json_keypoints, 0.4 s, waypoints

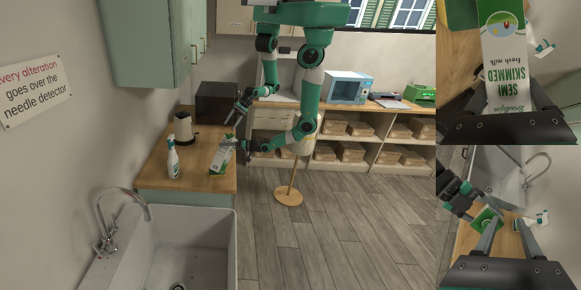R 246 -44 312, 67 43 -61, 74 -33 58, 44. L 277 -22 195, 75 -61 -25, 59 46 66, 67. Base. Camera 644 1029 860, -26 -82 -51, -96 28 3
{"right": {"points": [166.0, -95.0, 385.6, 222.1, -33.0, 293.7, 269.9, -54.0, 331.1]}, "left": {"points": [186.5, 50.6, 225.0, 302.7, -2.1, 223.4, 251.4, -42.0, 165.9]}, "base": [0.0, 0.0, 0.000]}

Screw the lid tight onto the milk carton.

{"right": {"points": [230.2, -99.1, 425.0, 309.9, -41.4, 349.1, 346.8, -72.3, 391.6]}, "left": {"points": [195.1, -2.4, 243.0, 303.6, -63.4, 223.5, 247.5, -105.1, 192.2]}}
